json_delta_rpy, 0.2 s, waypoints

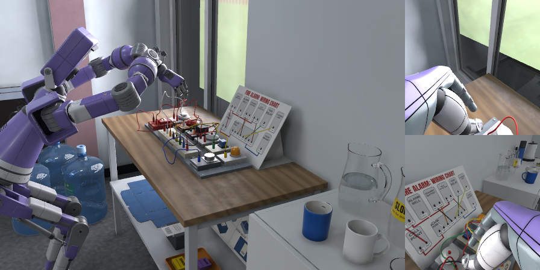R 658 -195 1072, 49 20 -85, 34 -94 -3, 7, tips 15 31 124, 16 63 125, 6 43 74, -10 40 66. L 677 111 1072, 49 -18 -85, -34 -94 1, 6, tips 15 -32 124, 16 -62 126, 6 -43 74, -10 -40 66. Base. Camera -52 -1826 1552, 42 84 -36, 90 -44 1

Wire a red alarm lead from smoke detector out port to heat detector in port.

{"right": {"position": {"x": -9.8, "y": -4.1, "z": 2.5}, "grip": 0.18, "thumb": {"thumb_x": 0.0, "thumb_y": -9.0, "thumb_z": 0.0}, "index": {"index_x": -1.0, "index_y": 8.5, "index_z": 0.0}, "middle": {"middle_x": 0.0, "middle_y": 0.2, "middle_z": -0.2}, "ring": {"ring_x": -0.1, "ring_y": 0.0, "ring_z": -0.2}}, "left": {"position": {"x": -10.1, "y": 4.4, "z": 2.5}, "grip": 0.16, "thumb": {"thumb_x": 0.0, "thumb_y": 8.5, "thumb_z": 0.0}, "index": {"index_x": 0.0, "index_y": -8.0, "index_z": -1.0}, "middle": {"middle_x": -0.1, "middle_y": 0.3, "middle_z": -0.4}, "ring": {"ring_x": 0.0, "ring_y": -0.2, "ring_z": -0.3}}, "base": {"forward": 0.1, "left": 0.0, "turn_left": 0.0}}
